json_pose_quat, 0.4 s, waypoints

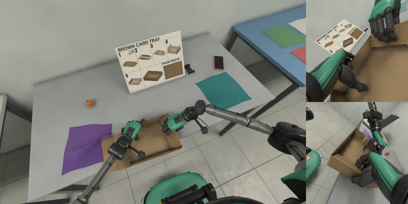R 421 -52 841, 1 11 -99, 5 99 11, 36, tips 15 23 124, 21 74 125, 4 75 125, -13 72 121, -28 74 109. L 502 109 836, 28 -25 -93, -70 61 -37, 67, tips 18 10 123, 15 -101 125, 6 -44 74, -10 -40 66, -21 -39 59. Base. Camera 201 111 1601, 49 -15 -86, -34 -94 -4
{"right": {"position": [0.421, -0.052, 0.841], "rotation": [0.003, 0.024, 0.998, 0.054], "gripper": 0.036, "thumb": [0.015, 0.023, 0.124], "index": [0.021, 0.074, 0.125], "middle": [0.004, 0.075, 0.125], "ring": [-0.013, 0.072, 0.121], "little": [-0.028, 0.074, 0.109]}, "left": {"position": [0.502, 0.109, 0.836], "rotation": [0.077, -0.407, 0.894, -0.173], "gripper": 0.067, "thumb": [0.018, 0.010, 0.123], "index": [0.015, -0.101, 0.125], "middle": [0.006, -0.044, 0.074], "ring": [-0.010, -0.040, 0.066], "little": [-0.021, -0.039, 0.059]}, "base": [0.000, 0.000, 0.000]}

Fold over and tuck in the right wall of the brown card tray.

{"right": {"position": [0.421, -0.056, 0.833], "rotation": [0.000, 0.024, 1.000, 0.014], "gripper": 0.032, "thumb": [0.015, 0.026, 0.124], "index": [0.021, 0.071, 0.125], "middle": [0.004, 0.074, 0.125], "little": [-0.028, 0.071, 0.109]}, "left": {"position": [0.500, 0.110, 0.827], "rotation": [0.077, -0.407, 0.893, -0.174], "gripper": 0.052, "thumb": [0.019, 0.008, 0.123], "index": [0.016, -0.091, 0.127]}}
